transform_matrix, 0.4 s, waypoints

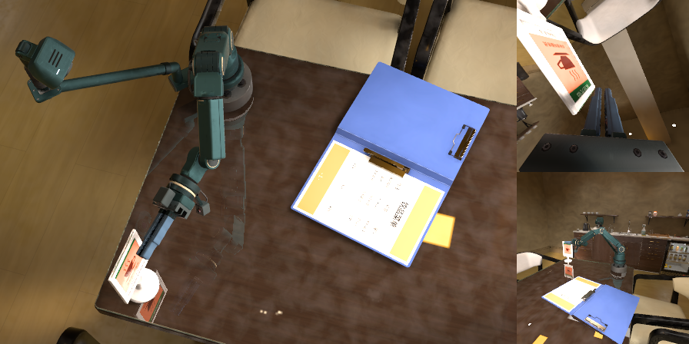R 399 -371 210, 54 -84 -10, 73 40 55, 6. Camera 1002 -355 1619, -41 17 -89, 48 88 -5
matrix: 0.418 0.734 0.535 0.399 0.366 0.403 -0.839 -0.371 -0.831 0.547 -0.100 0.210; gripper: 0.006

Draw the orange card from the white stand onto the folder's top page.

matrix: 0.190 0.775 0.603 0.392 0.210 0.568 -0.795 -0.383 -0.959 0.278 -0.055 0.235; gripper: 0.008
